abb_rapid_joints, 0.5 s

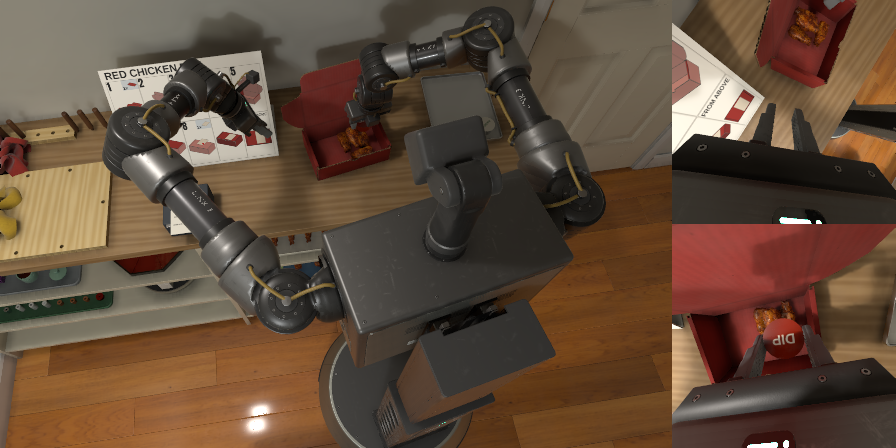R joints 98 9 -111 90 -67 -10 -9, 597 -81 117, 30 -1 -95, 1 -100 1, 50. L joints 108 30 -126 83 -39 34 -105, 616 187 182, 0 -46 -89, -98 -17 9, 24. Torso joints 800. Base. Camera -205 249 1226, 43 -13 -90, -33 -94 -3
T_ROB_R: MoveAbsJ [98.1,8.8,-111.5,89.8,-67.4,-9.6,-9.5], vmax, fine, tool0;
T_ROB_R: g_MoveTo 50.4;
T_ROB_L: MoveAbsJ [108.3,29.6,-126.4,82.9,-38.7,33.8,-104.7], vmax, fine, tool0;
T_ROB_L: g_MoveTo 24.1;
Set_torso [800.3];
Set_base [0.0,0.0,0.0];

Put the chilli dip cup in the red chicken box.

T_ROB_R: MoveAbsJ [92.2,-7.9,-113.7,67.0,-64.6,-6.3,-13.7], vmax, fine, tool0;
T_ROB_R: g_MoveTo 44.7;
T_ROB_L: MoveAbsJ [108.4,29.5,-126.4,82.8,-38.8,33.9,-104.6], vmax, fine, tool0;
Set_torso [798.9];
